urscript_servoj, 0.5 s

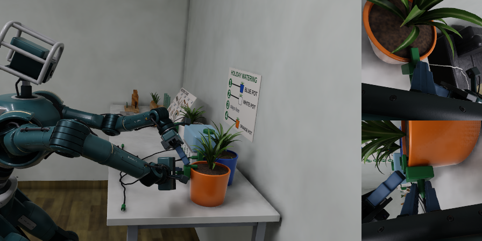R joints 119 52 -144 97 54 22 -60, 590 -190 112, 61 74 -28, 3 -37 -93, 13. L joints 80 -10 -57 55 -125 66 39, 616 -179 152, 46 -55 -70, -40 -83 39, 0. Torso joints 262. Base. Camera 319 -1343 584, 21 95 -23, 98 -20 8
servoj([2.0710, 0.9117, -2.5047, 1.6966, 0.9348, 0.3833, -1.0527]) # right
rq_move(224) # right
servoj([1.3968, -0.1684, -0.9882, 0.9672, -2.1758, 1.1557, 0.6798]) # left
rq_move(255) # left
set_torso([0.262])
set_base([0.000, 0.000, 0.0000])

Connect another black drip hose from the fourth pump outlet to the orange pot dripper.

servoj([2.0416, 0.9132, -2.4618, 1.6726, 0.9144, 0.3651, -1.0367]) # right
rq_move(254) # right
servoj([1.3942, -0.1713, -0.9901, 0.9600, -2.1691, 1.1636, 0.6780]) # left
rq_move(254) # left
set_base([0.000, 0.000, 0.0002])
